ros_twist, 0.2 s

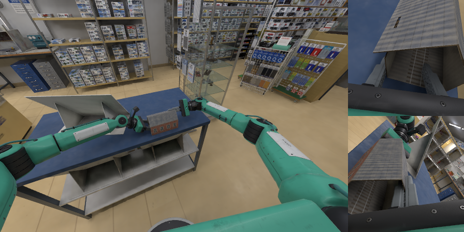R 728 -86 916, -6 99 -11, 53 12 84, 1. L 694 44 836, 29 -77 -57, -94 -35 0, 60. Camera 138 -14 1393, 74 -12 -66, -16 -99 0

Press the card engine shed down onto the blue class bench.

right_twist: {linear: {x: 0.012, y: 0.003, z: -0.009}, angular: {x: -0.01, y: 0.02, z: -0.01}}
right_gripper: {position: 0.000}
left_twist: {linear: {x: 0.000, y: 0.000, z: 0.000}, angular: {x: 0.00, y: 0.00, z: 0.00}}
left_gripper: {position: 0.060}
